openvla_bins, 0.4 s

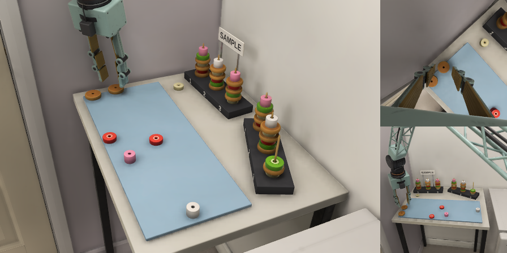R -228 -152 1214, 6 71 70, 89 28 -35, 59. Camera 659, 2 -81 -58

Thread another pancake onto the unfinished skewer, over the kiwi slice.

129 142 142 128 128 128 67
